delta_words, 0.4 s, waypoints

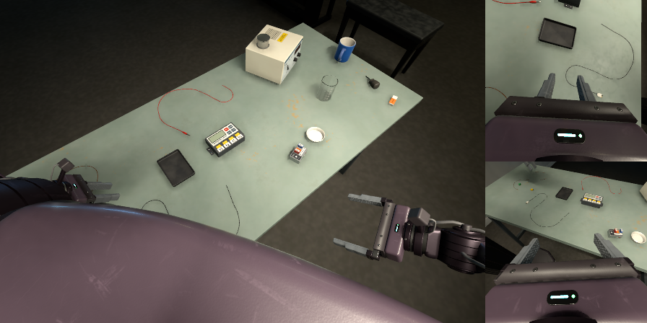R 253 571 163, -73 54 42, 45 -8 89, 110. L -405 680 280, 51 78 37, 69 -10 -72, 43. Base. Camera 1639, 0 87 49, 100 0 0

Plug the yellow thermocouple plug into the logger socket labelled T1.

R right 0 L left 49 down 91 near 57 tipnear 1 ccw 9 tipleft 8 close 5 B500500500
